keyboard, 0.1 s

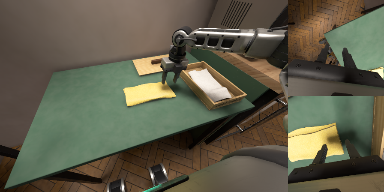R 131 357 419, -6 100 -2, 97 6 25, 55. L -402 242 68, 0 100 0, 33 0 94, 40. Base. Head -17 49. Camera 413, 0 75 66, 100 0 0

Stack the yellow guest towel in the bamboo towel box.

R> f12 s2
